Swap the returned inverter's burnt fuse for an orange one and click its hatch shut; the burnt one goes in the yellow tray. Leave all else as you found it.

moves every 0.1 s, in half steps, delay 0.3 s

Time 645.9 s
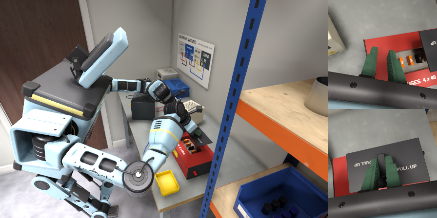C531 R548636412560576523536500407013e481620335 L533644446565576500501500400019e473624513

R545426447 L489528422500470500500e519456400
R540432450498502498500 L493530441500470500500e510466412
R531446462 L497522467500476500500e503478439
R522462476 L500512490500484500500e501488467
R511480488500500500500 L502508500500492500500e500496490
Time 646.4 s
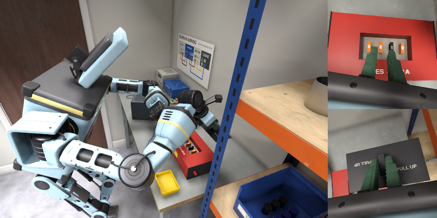C531 R561615397560577524536501407013e482608333 L529651421563576517526500403019e480613486

hold
hold
hold
L513512497500500502500
L526524496
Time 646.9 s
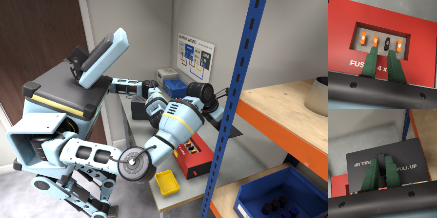C531 R564608392560576523535500407013e482604334 L529654419561576524536500407019e480612481

L533536497
L537542498498500500500
L530538503
L523532505
L517528506
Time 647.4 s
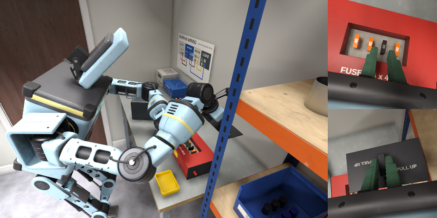C531 R564608392560576523535500406013e482604333 L536661418560576523536500407019e480615479

L513524505
L507514504
hold
hold
L500500500500500500481
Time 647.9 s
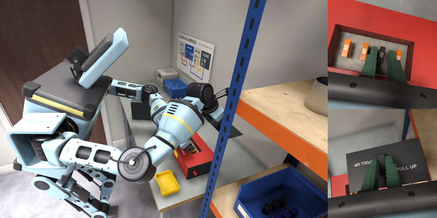C531 R564608392560576523535500406013e482604333 L541668419560576523536500407019e479619478

hold
hold
hold
hold
hold
L500488500
